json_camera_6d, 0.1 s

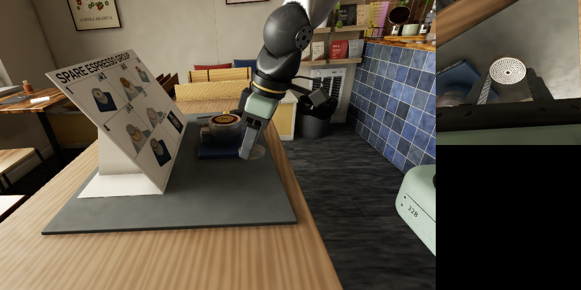R 68 1 492, -20 81 55, -38 45 -81, 56. Camera 1166, -7 -88 -46
{"arm": {"position": [0.068, 0.001, 0.492], "rotation": [0.906, 0.364, -0.217, -0.376, 0.453, -0.809], "gripper": 0.056}}

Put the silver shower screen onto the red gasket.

{"arm": {"position": [0.052, -0.033, 0.525], "rotation": [0.863, 0.413, -0.292, -0.470, 0.443, -0.763], "gripper": 0.052}}
